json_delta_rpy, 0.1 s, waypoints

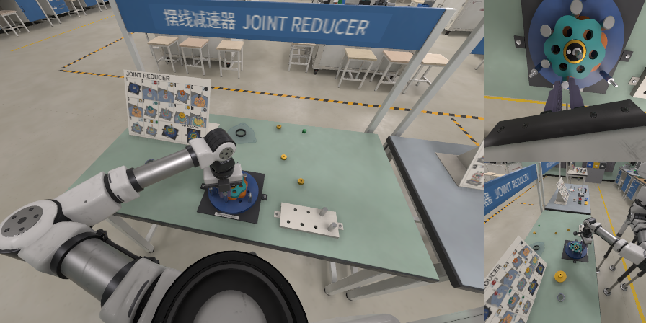R 588 -4 878, 0 1 -100, 0 -100 -1, 15. Base. Head -9 49. Camera 247 -12 1422, 65 -10 -75, -15 -99 0

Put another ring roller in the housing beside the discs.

{"arm": {"position": {"x": -0.7, "y": 0.0, "z": -12.1}, "grip": 0.00}, "base": {"forward": -0.2, "left": 0.3, "turn_left": 0.0}, "head": {"pan": -0.7, "tilt": 0.1}}
